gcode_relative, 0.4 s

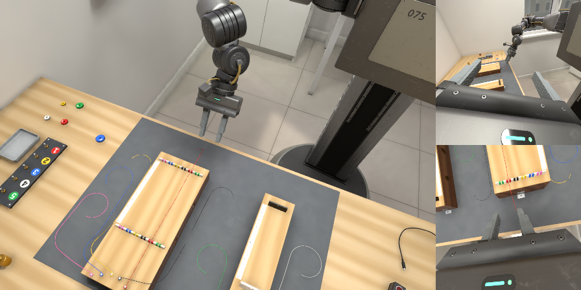R 469 -384 905, 54 8 -84, 14 -99 0, 38. L 465 151 1140, -6 -100 -7, -94 8 -32, 110. Camera 880 -149 1536, -51 -26 -82, -51 86 4

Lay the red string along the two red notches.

T1 G91 G1 X52.2 Y-1.3 Z66.5 A0.2 B-0.1 C0.1 S74.8
